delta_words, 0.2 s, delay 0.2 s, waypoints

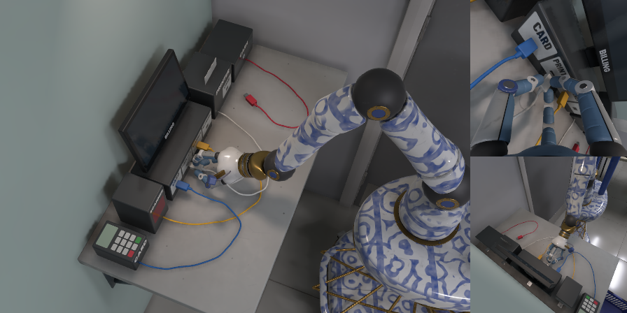R -95 1244 720, -77 55 32, 8 -41 91, 15, tips 0 -18 146, 10 5 144, -16 9 146. Camera 1300, 0 86 51, 100 0 0

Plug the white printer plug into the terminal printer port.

R left 6 away 2 close 15t500504498i500500500m503494498
